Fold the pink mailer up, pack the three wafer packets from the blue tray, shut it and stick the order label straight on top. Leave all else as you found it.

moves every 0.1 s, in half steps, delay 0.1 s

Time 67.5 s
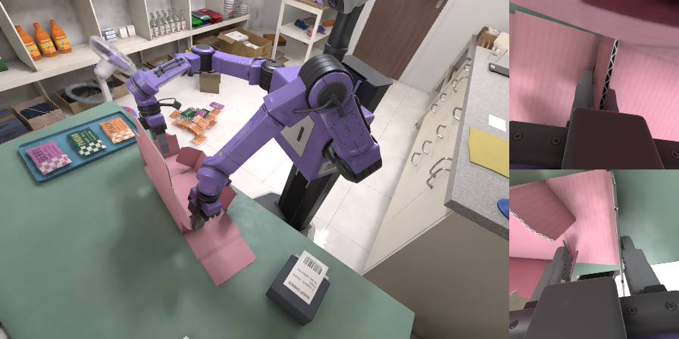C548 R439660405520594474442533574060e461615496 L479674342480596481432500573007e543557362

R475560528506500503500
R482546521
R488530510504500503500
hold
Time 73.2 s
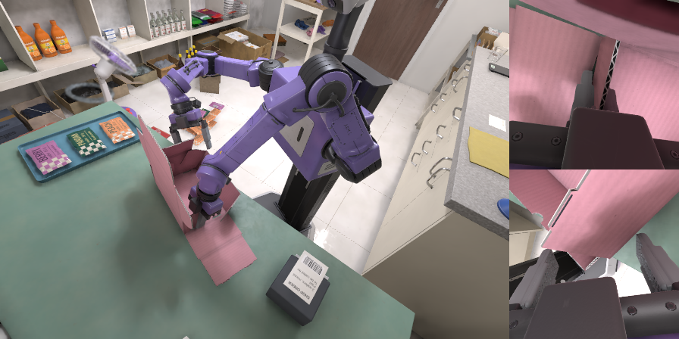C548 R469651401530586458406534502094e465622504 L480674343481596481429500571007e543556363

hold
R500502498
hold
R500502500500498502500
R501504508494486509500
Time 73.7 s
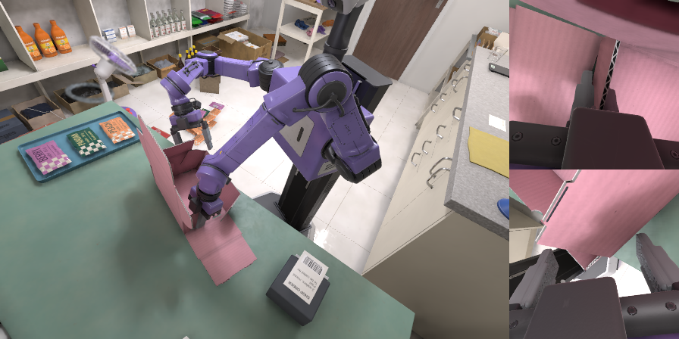C548 R469652401532586460407535501094e465622504 L480674343481596481429500571007e543556363

R505508519489476518500
R506512525484466526500
R508516528483464530500
R504518523481466533500
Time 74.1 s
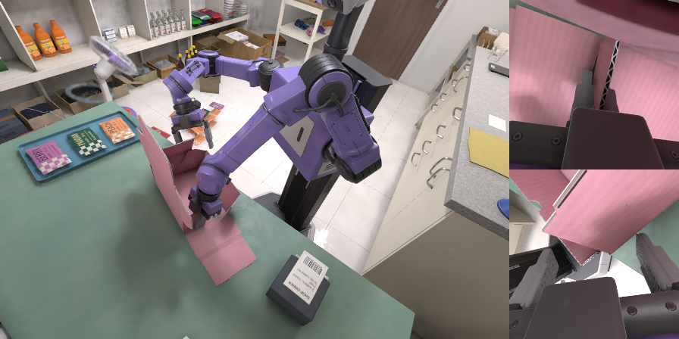C548 R470652404529586459405528491094e466623507 L480674343481596481429500571007e543556363

R503520517480472537500e527512545
R500524510477478541500e531514545
R495524503475484543500
R488524496478488539500
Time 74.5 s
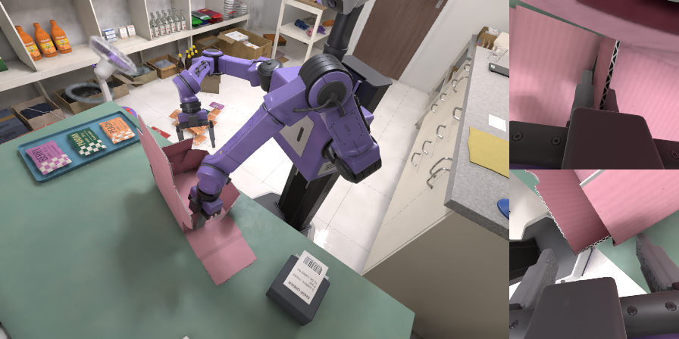C548 R471656407518586452404505473094e471625516 L480674343481596481429500571007e543556363

R480520489481492533500
R464512474491496521500
R448502459501498508500
R435494449509500497500
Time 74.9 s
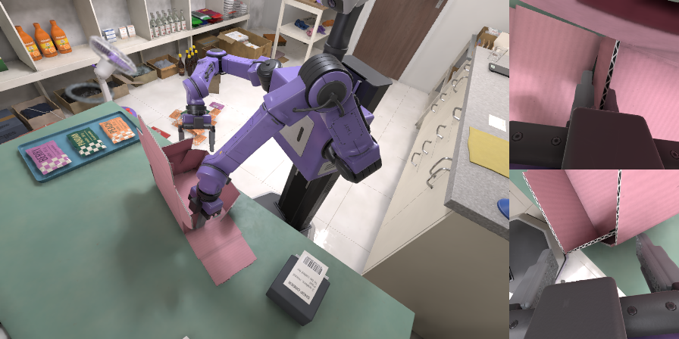C548 R468658405506583445406487469094e472626517 L480674343481596481429500571007e543556363

R433488449513502492500e456512422
R449492462
R469494477
hold
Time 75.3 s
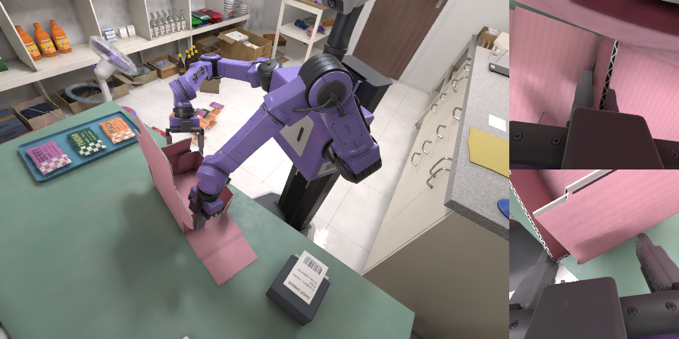C548 R459657399509586449406491469094e467627508 L480674342481596481429500570007e543556363

R495500495500500500500
hold
hold
hold
R493494495494500513500
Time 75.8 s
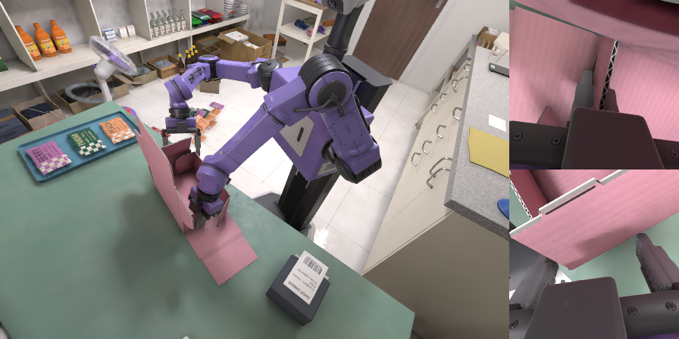C548 R458657398509586450405491469094e467627506 L480674342481596481429500570007e543556363

R491488494489500529500
R487480492485500540500
R489478492487498544500
R491480491493496543500
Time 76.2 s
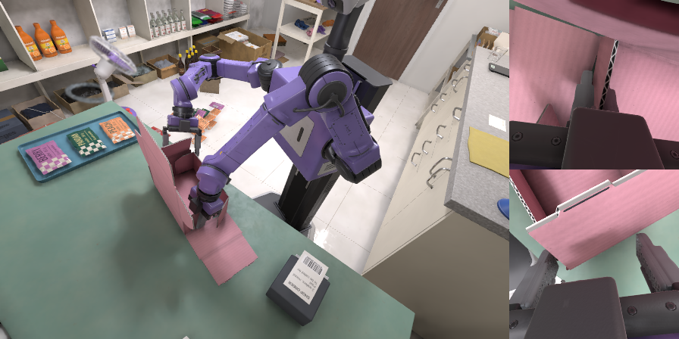C548 R457655398497584446408477470094e467627508 L480674342481596481429499570007e543556363

R495484491504492541500e497502495
R500490490514488539500
R502494490525484536500
R504498488529480535500
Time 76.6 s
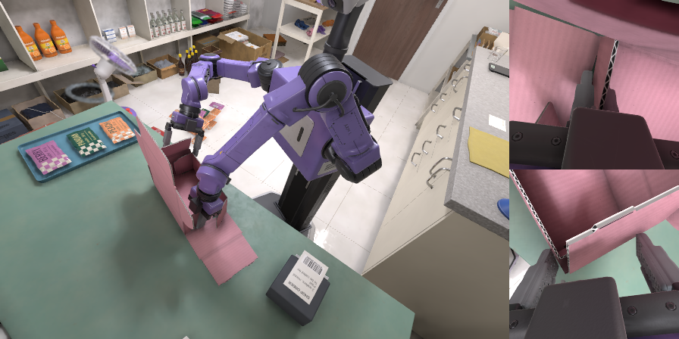C548 R456652397481582446416458465094e467626508 L480674342481596481429500570007e543556363

R504500486533478534500
R506500487534474530500
R504502485536474528500
R506504485535470524500e480486438
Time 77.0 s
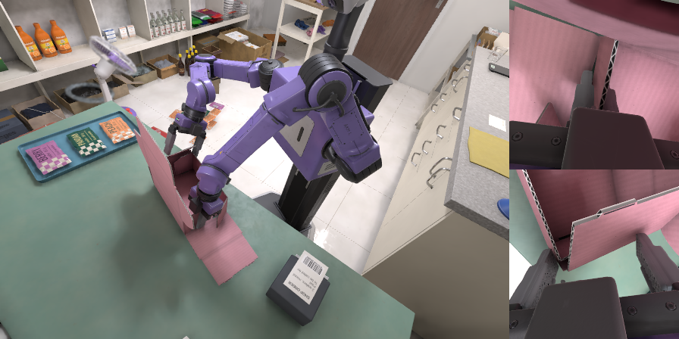C548 R457652395472586457429452449094e464624501 L480674342481596481429500570007e543556363

R506506485535468520500e483492445
R508508487534464514500
R508510487533462509500
R510514487534460505500
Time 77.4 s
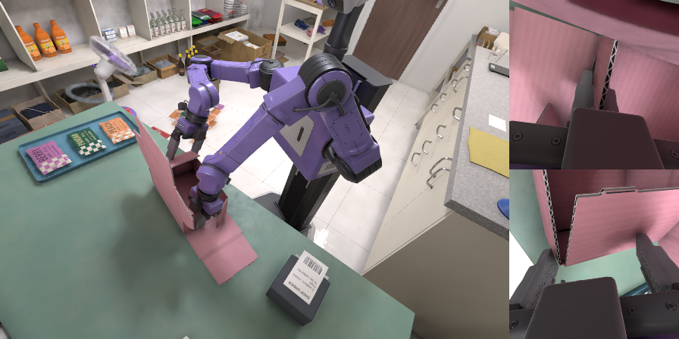C548 R459652393469590469446457428094e461622490 L480674342481596481428500570007e543556363

R510516487532460501500
R512516490531458495500
R511518492530458491500e496502461
R511520492529458486500e496500461
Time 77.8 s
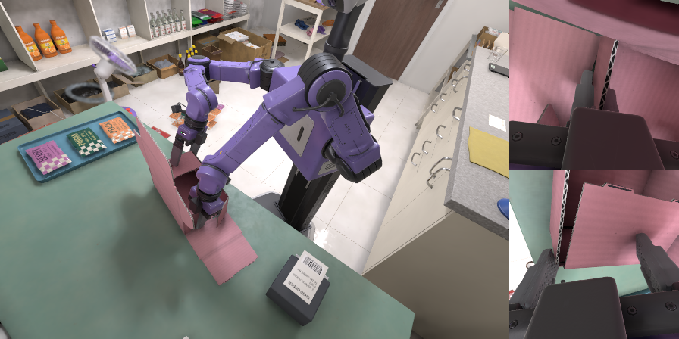C548 R460654392475594479463470412094e459620484 L480674342481596481429500570007e543556363

R511522492529460484500e496502459
R511532494528468478500e498504463
R509542495528476474500e499504457
R506556499527490470500e500510462
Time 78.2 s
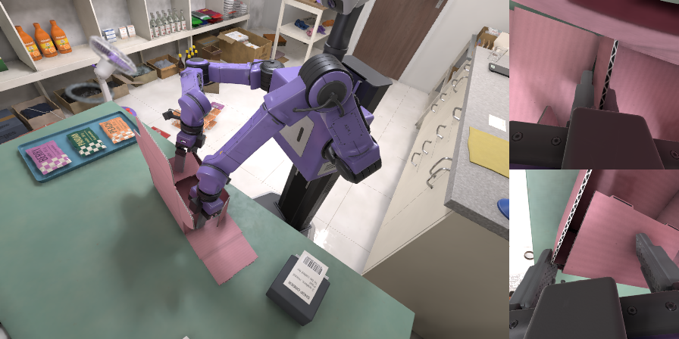C548 R462657391485598488477485404094e459620480 L480674342481596481429500570007e543556363

R500568500525504470500e501516466
R495578503520518475500e504526476
R491576505515526480500
R491560505510524489500
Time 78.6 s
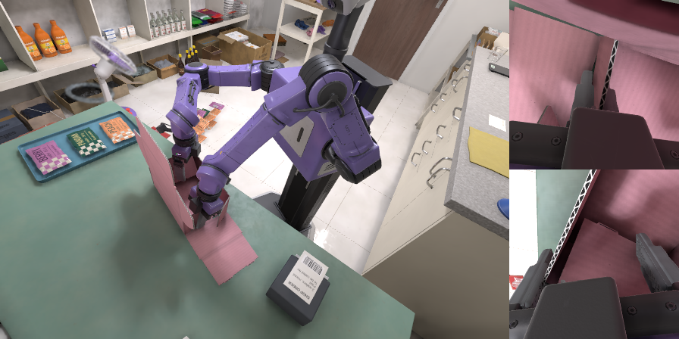C548 R463667391500600501475501403094e459622474 L480674342481596481429500570007e543557363

hold
hold
R494512499500504500500
hold
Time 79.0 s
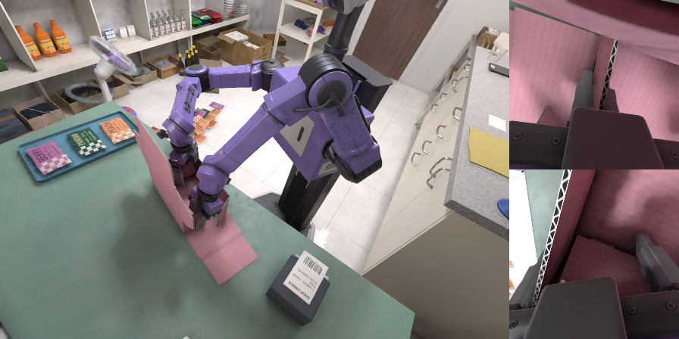C548 R462672392504600503468504406094e460624473 L480674342481596481428500570007e543556363

hold
R496502499
R498502502500500500460
R500504512500500500460
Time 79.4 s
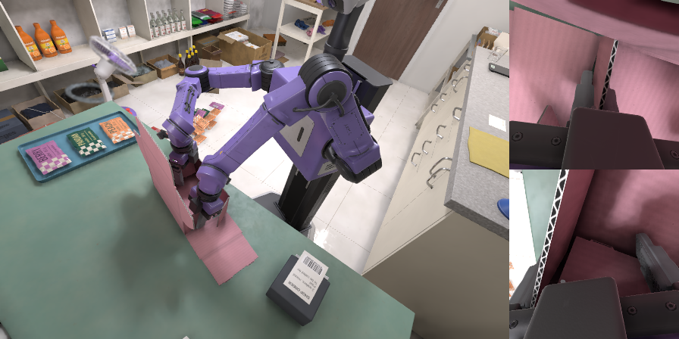C548 R462672392504600503467504406085e460625474 L480674342481596481428500570007e543556363

R504504523500500500460
R510508528504502499460
R511510530506502499460
R511510522509502497467
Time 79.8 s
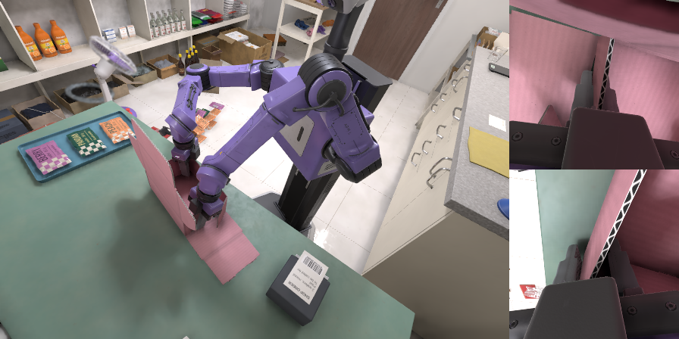C548 R463673396503600500469501405029e460626478 L480674342480596480427499569007e543556363

R505510517
R500510512506504499500
hold
hold
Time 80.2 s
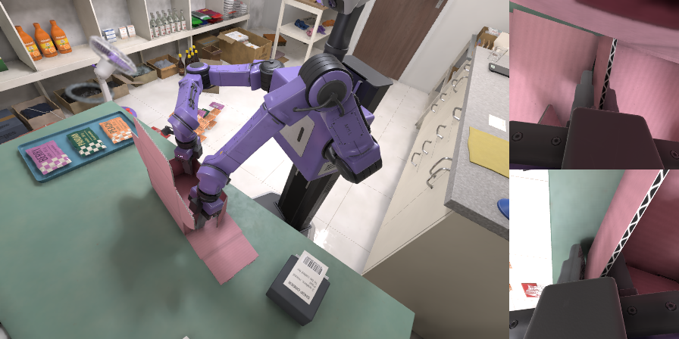C548 R464673398504600502470503405026e460625480 L480674342480596480428499569007e543556364

hold
hold
hold
hold
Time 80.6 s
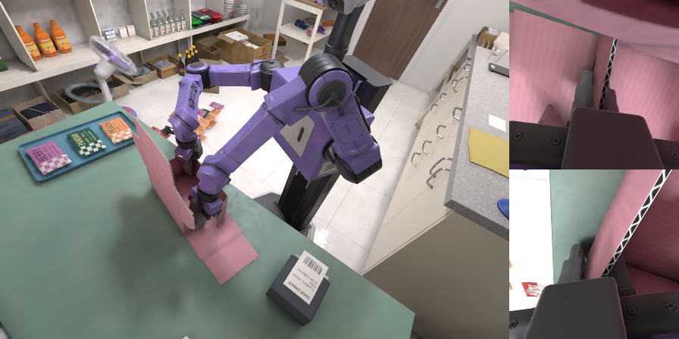C548 R465673398503600502470503405025e460625480 L480674342480596480428499570007e543556364

hold
R495510505502504498509
R496510501
R498508498502504498500
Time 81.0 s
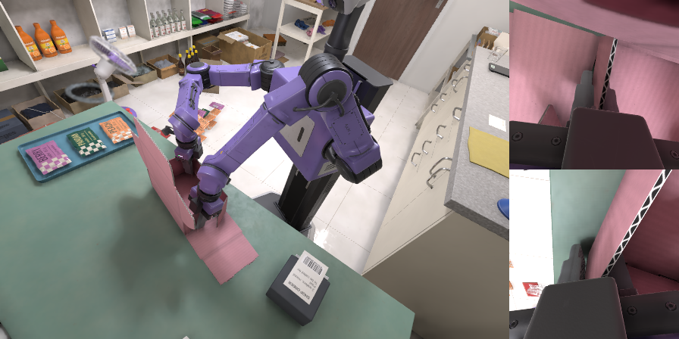C548 R465673398503600503469504405026e460625480 L480674342480596480428499570007e543556364

hold
hold
R496512497502500498509e502514498
R496516497502500498500e503516496
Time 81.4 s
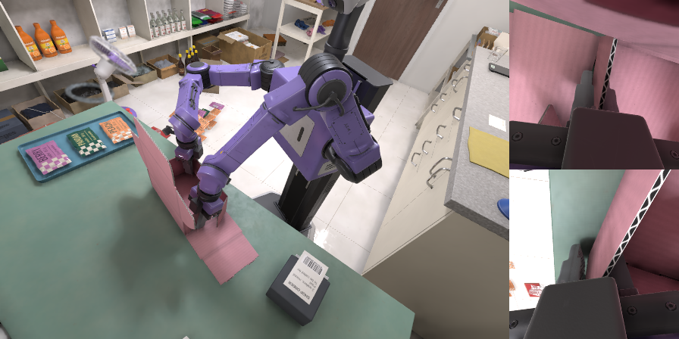C548 R465673398503600502468503405027e460625480 L480674342480596480428499570007e543556364

R496520497
R496522497
R502520502509500491500
R505516507515500484500
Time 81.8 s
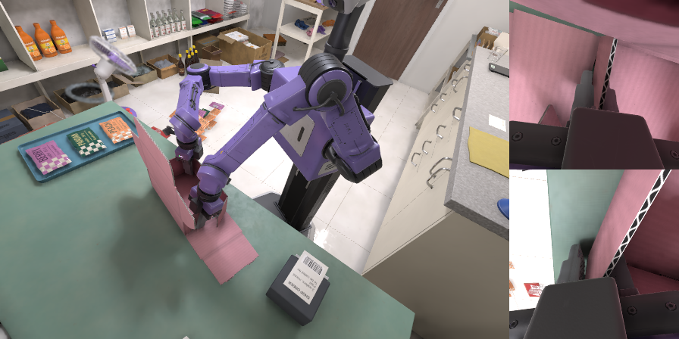C548 R465673398502600502467503406027e460626480 L480674342480596480428499570007e542556364

R510512512522500479500
R510508512522500477500
R509508509519500481500
hold
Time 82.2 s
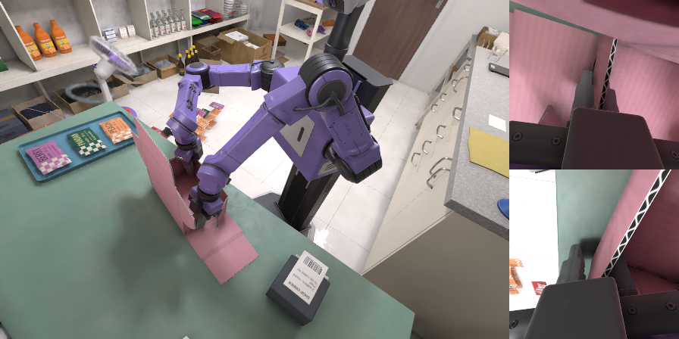C548 R466673399508599508468510406028e460624478 L480674342480596480428499570007e543556364

R505510505512500486509
hold
hold
R504512503508498487509
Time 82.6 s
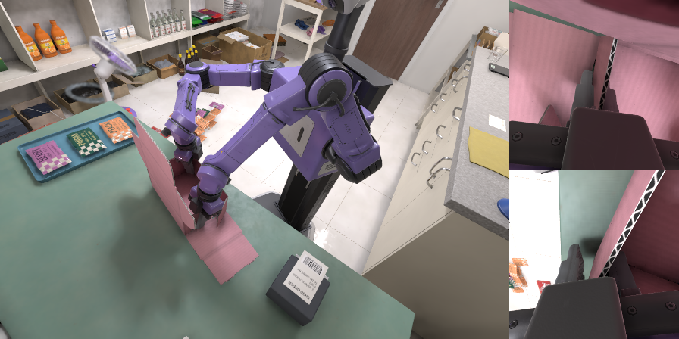C548 R466673399509599510467513406030e459623477 L480674342480596480428499570007e543556364

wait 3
R504522503
R504528503
R504534503
hold
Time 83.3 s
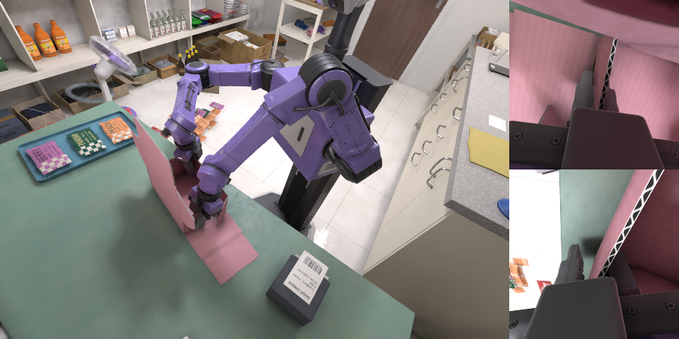C548 R466673399510599511468513406030e459623477 L480674342480596480428499570007e543556364

R503526505
R503514505
R503510505
hold
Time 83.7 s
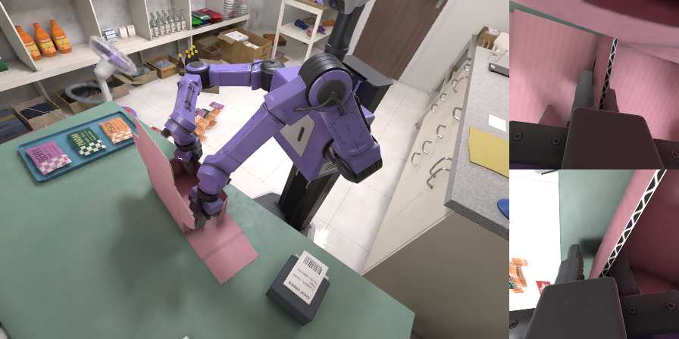C548 R466673399510599510468513406030e459623477 L480674342480596480428499570007e543556364

hold
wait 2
R503520505
R503528505e503520492
R503534505
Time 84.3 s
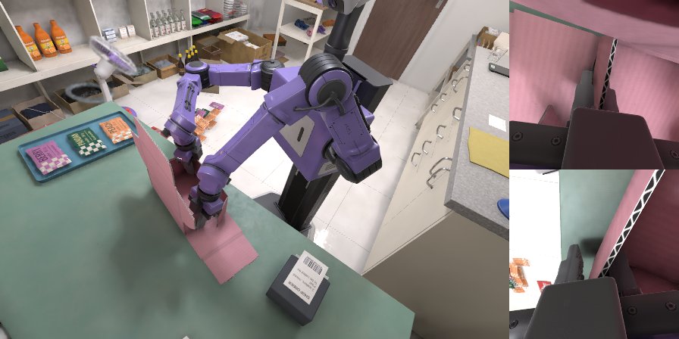C548 R466673399510599511468513406031e459623477 L480674342480596480428499570007e543556364

R503538505
R503526505
R503514505
R503510505
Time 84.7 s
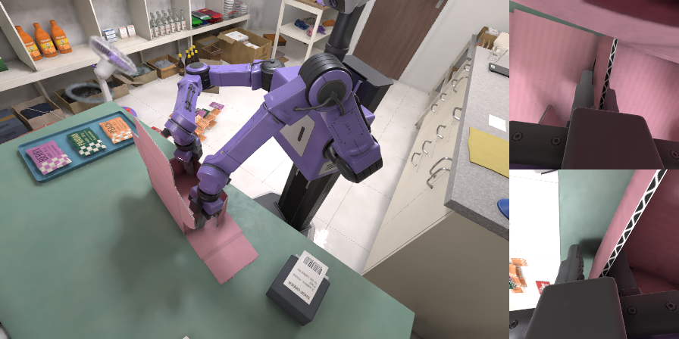C548 R466673399509599510468513406030e460624477 L480674342480596480428499570007e542556364

hold
hold
hold
hold
R503498505508500489513
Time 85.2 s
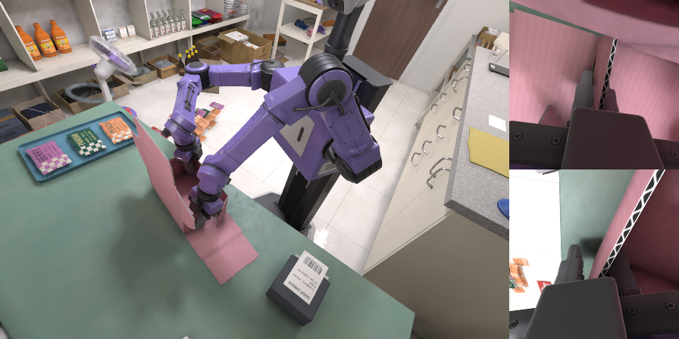C548 R466673399510599511468514406031e459623477 L480674342480596480428499570007e543556364

R502480502
R494444499504504488500e495462491
R481406493498510489500e495448495
R464378482488518488500e496440501
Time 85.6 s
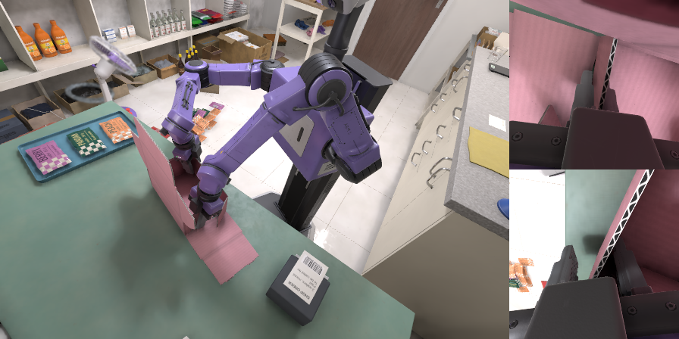C548 R466669399514598513468517407044e459621476 L480674342480596480428499570007e543556364

R451372478482526485500e495446505
R445392475476532484500
R445418477474536484500
R451458480472540483500
